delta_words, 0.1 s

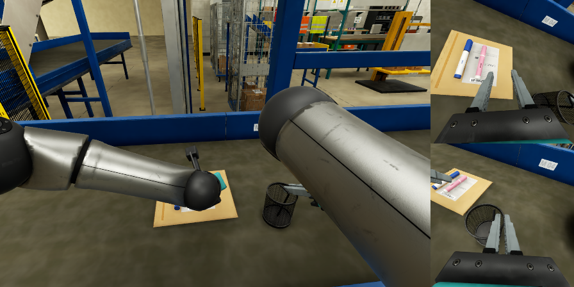R 207 412 434, -40 58 71, 87 0 50, 8. L -9 411 441, 8 66 75, 89 -38 24, 40. Camera 504, 0 52 85, 100 0 0

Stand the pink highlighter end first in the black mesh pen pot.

R right 0 close 8 L left 33 down 16 near 5 cw 6 tipleft 16
